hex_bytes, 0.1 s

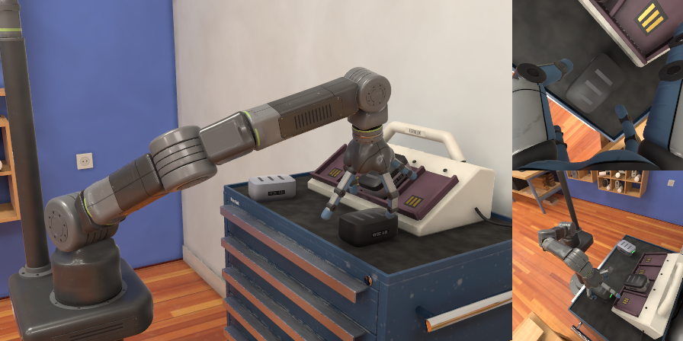R 239 360 1110, 13 96 25, 48 16 -86, 100, tips 0 -58 146, 114 0 130, 0 58 146, -114 0 130. Camera 1407, 0 25 97, 100 1 0

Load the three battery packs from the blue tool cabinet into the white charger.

7DF81287E800800800555800800800800800800800800800800800800
